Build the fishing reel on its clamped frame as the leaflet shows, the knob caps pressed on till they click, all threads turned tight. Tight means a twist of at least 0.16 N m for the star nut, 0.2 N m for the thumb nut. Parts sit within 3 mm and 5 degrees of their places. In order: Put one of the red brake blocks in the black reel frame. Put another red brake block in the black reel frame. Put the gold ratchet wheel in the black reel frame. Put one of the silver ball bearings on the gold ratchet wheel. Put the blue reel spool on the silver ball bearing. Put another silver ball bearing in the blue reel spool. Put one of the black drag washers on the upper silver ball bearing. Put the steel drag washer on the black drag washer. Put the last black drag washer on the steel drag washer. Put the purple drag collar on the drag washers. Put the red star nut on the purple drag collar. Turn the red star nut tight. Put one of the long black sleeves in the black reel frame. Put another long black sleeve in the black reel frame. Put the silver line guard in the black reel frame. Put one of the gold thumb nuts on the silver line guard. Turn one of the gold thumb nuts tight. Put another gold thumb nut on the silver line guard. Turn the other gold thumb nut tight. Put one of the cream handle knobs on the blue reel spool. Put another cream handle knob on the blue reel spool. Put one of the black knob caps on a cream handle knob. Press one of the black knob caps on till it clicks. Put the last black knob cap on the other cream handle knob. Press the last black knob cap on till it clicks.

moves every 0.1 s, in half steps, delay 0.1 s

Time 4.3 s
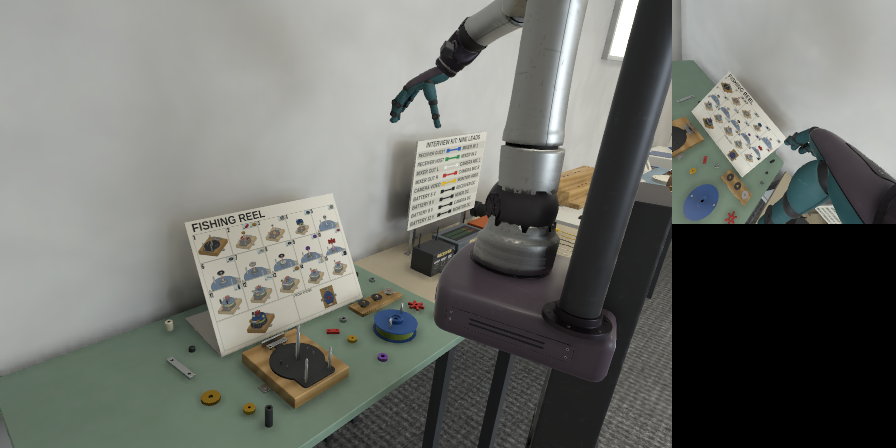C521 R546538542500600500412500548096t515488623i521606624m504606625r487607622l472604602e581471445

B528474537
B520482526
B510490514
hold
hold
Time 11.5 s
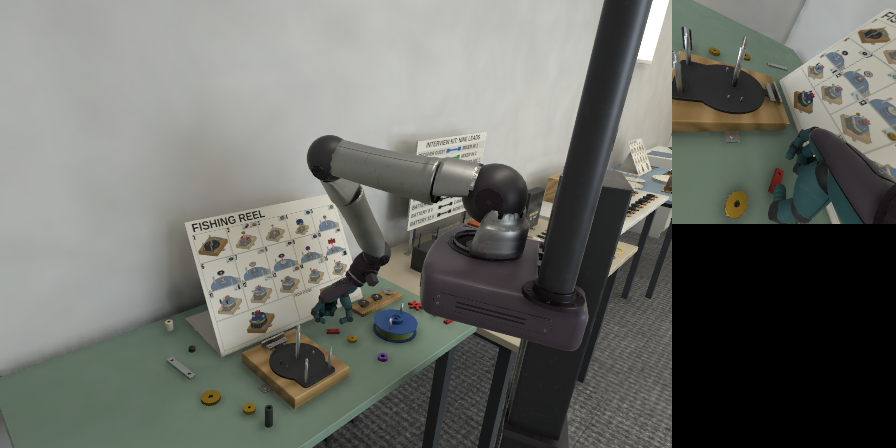C521 R508678517501599490401500489017t516524606i517569606m506543572r490540564l479539558e501557491

hold
hold
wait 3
R500500498
hold
hold
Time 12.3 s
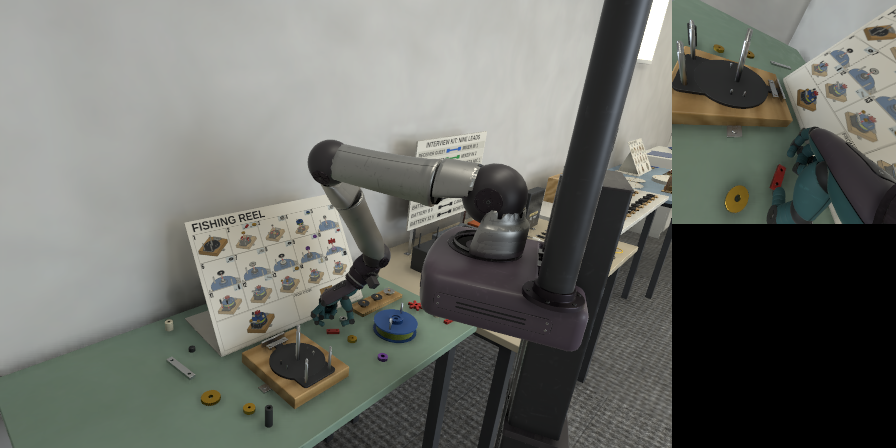C521 R508679517501599490401500489029t516517607i516577608m506543575r490540566l479539560e501557491

hold
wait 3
R504502504
R504508508
R504518506
R502524504
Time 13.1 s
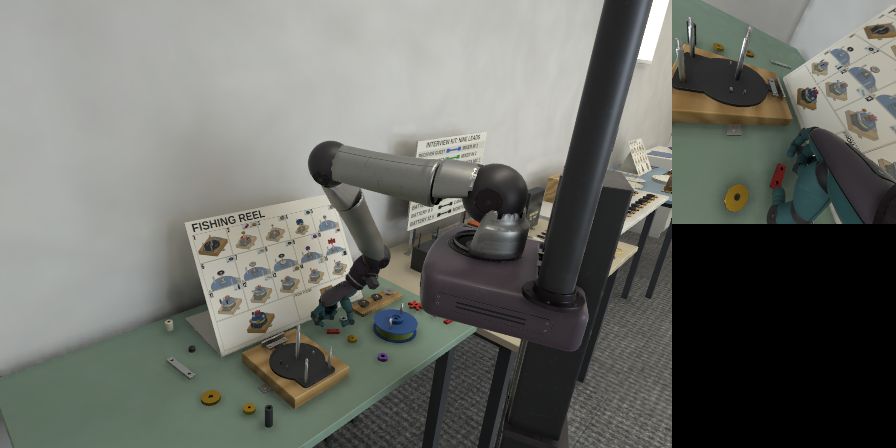C521 R508681518501599490401500489029t516517607i516577608m506543575r490540566l479539560e502558492

R502528500
R502526500
R502518500
hold
hold
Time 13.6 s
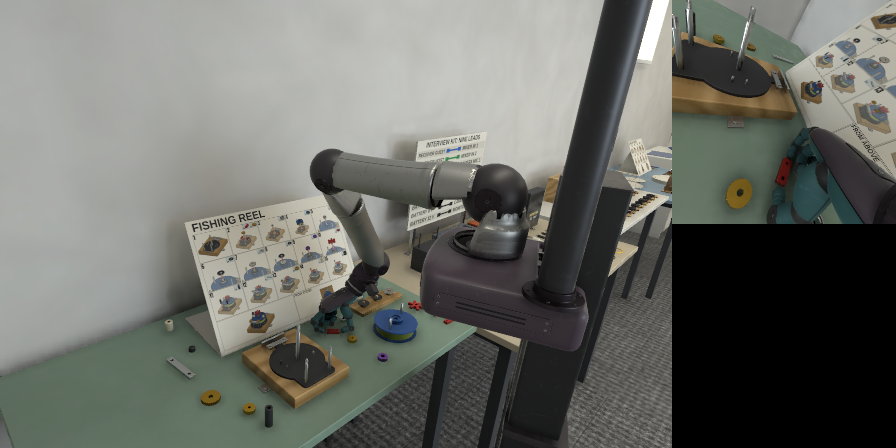C521 R508685518501599490401500489029t516517607i516577608m506543575r490540566l479539560e502562493

R502502498
hold
Rt501506500i501495500
hold
Ri501495500
Rt500502500i500495500
Ri500495500
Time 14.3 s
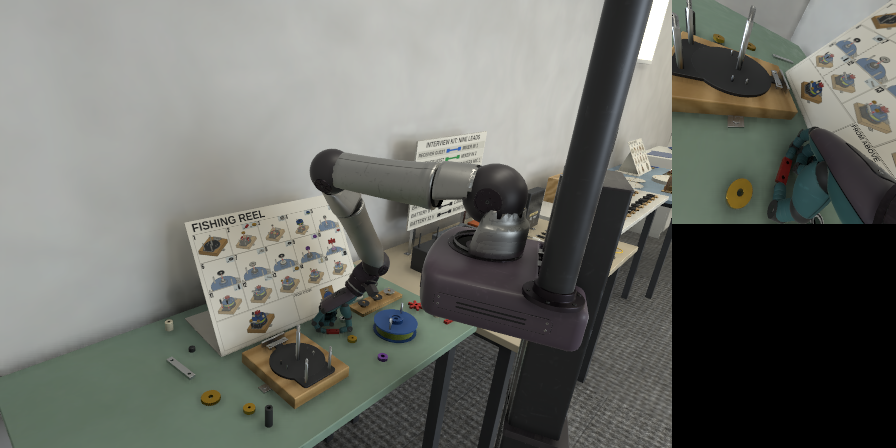C521 R508685518501599490401500489021t517522607i517571608m506543575r490540566l479539560e502562493

Rt499498500i500499500
Rt499500499i500498499m500500498r500500499l500500499
Rt500504499i501496498m500500497r500500497l500500497
Rm500500497l501500497
Rt501505499i501494498m500500497r500500497
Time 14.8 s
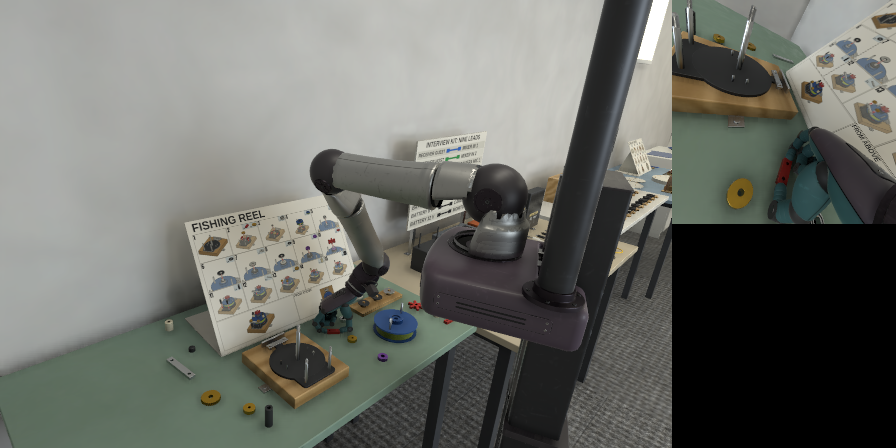C521 R508686518501599490401500489020t516522606i517569607m506543572r490540564l479539558e502562493

Rt501506499m500500497r500500497l501501497
Rm500500497
Ri501493498m500500497r500500497l500500498
Rm500500497r500500497l500500498
R500498498
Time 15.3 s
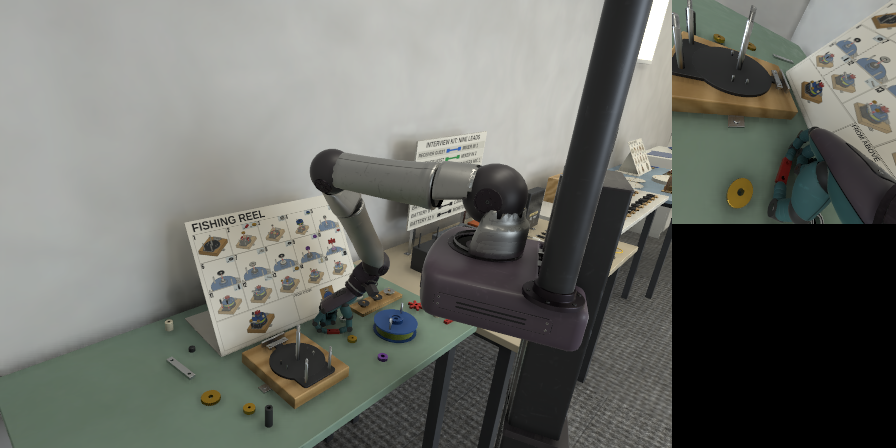C521 R509686518501599490401500489019t517523606i517569607m506544567r491540559l479540554e502562493

R500482494500506500500m500500497r499501498l500501498
R498466488500516500500e490468486
R492454474500528500500e486450474
R484454458500536502500m500501498r500501499l500501499e482442464
R481460446500542502500e482444458
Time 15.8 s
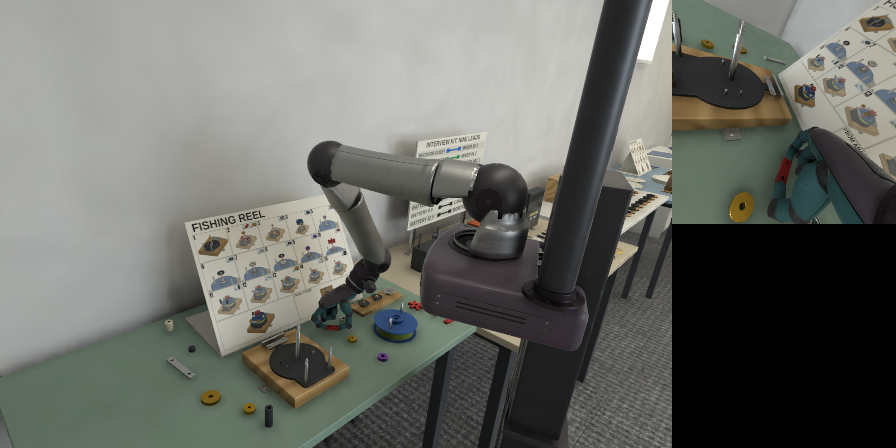C521 R507679514500599490400500503019t517523607i517569608m506544564r490541557l478541552e500555490

R479464440500544500500
R479470438500544500500m500501500r500502499
R479472438500542500500
R479474436500542500500
R479476436500542500500
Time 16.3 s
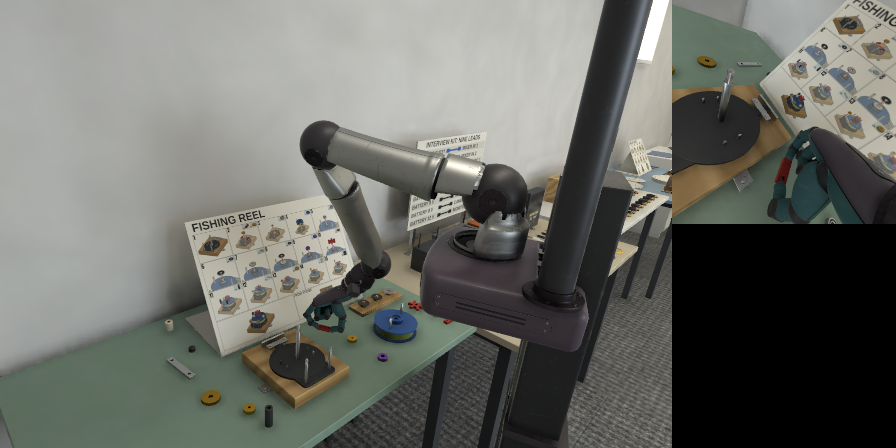C521 R501672501496599491407499535020t517523607i517569608m506545563r490543556l478542551e497543478

R479478436500544500500
R479482436500544500500e487466418
R479486434500542500500
R479494436500540500500
R485508452500532500500
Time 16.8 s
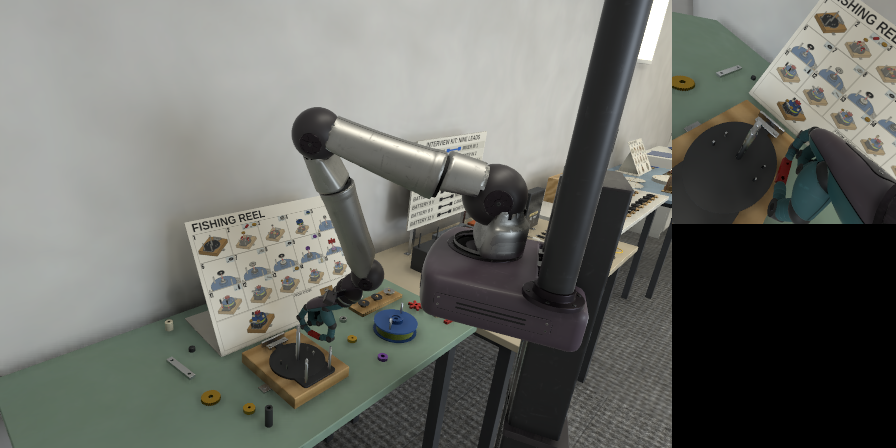C521 R496669488493599492421499561020t517523607i517569608m506545563r490543556l478542551e495537465

R492520472500524500500
R498518488
R500510496
R502502500
hold
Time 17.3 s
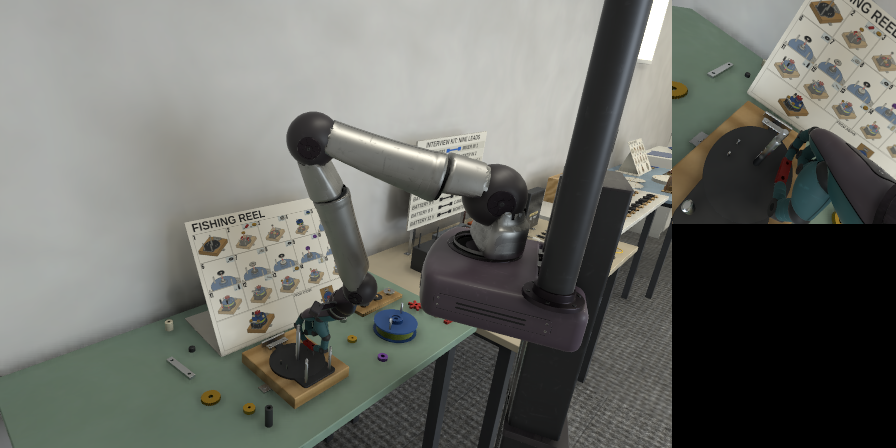C521 R494672482492599493430500572020t517523607i517569608m506545563r490543556l478542551e493538456

hold
hold
hold
hold
R504500504
hold
hold
R502498500
R502498500
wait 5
R504502500
R504506500500498500500
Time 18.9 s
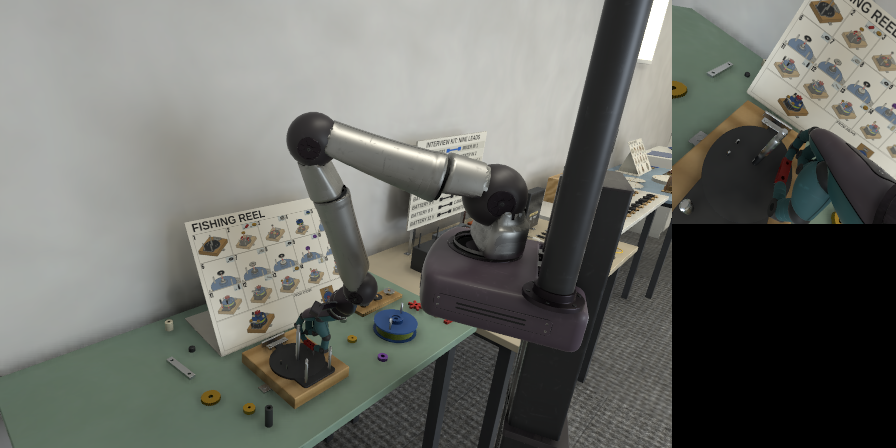C521 R494672483492599493430500572020t517523607i517569608m506545563r490543556l478542551e493539457

R504510500
R504512500
R502512500
R502512502
R502514502
